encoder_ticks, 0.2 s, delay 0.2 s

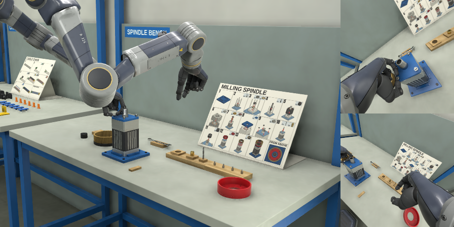R joints 77 40 -55 88 68 -84 -21, 464 -349 1153, -8 33 -94, 96 26 1, 12, tips 15 28 125, 15 66 125, 6 44 74, -10 40 66, -21 39 60. L joints 20 60 -113 86 20 -70 101, 479 36 1011, 0 0 -100, -99 -12 0, 6, tips 17 -31 106, 23 -61 107, 7 -43 66, -10 -41 58, -22 -40 53. Torso joints 843. Base. Camera -478 -1222 1382, 70 68 -22, 70 -71 1
2929,2502,1417,3051,2818,1090,1813,12,15,28,125,15,66,125,6,44,74,-10,40,66,-21,39,60,2275,2735,760,3029,2272,1253,3194,6,17,-31,106,23,-61,107,7,-43,66,-10,-41,58,-22,-40,53,843,0,0,2048

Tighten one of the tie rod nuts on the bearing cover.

2928,2503,1417,3050,2818,1090,1813,11,15,28,125,15,66,125,6,44,75,-10,40,66,-21,39,59,2060,2656,999,2815,2352,935,3502,2,18,-37,107,19,-58,108,6,-43,73,-10,-40,66,-21,-39,60,843,0,0,2048
